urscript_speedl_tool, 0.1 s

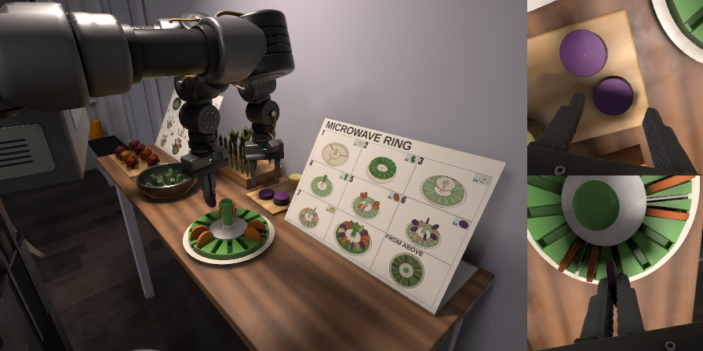R -158 397 735, 0 100 2, -71 1 -71, 6. L -10 427 869, 0 100 -6, -100 0 -9, 60. Base. Camera 497, -2 43 90, 100 4 0

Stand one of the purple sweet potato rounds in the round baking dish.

speedl(in_tool([0.004, -0.006, 0.060, -0.07, 0.01, 0.04]), a=5) # right
rq_move(241) # right
speedl(in_tool([0.003, 0.000, 0.045, 0.04, -0.16, 0.00]), a=5) # left
rq_move(116) # left
set_base([0.000, 0.000, 0.00])
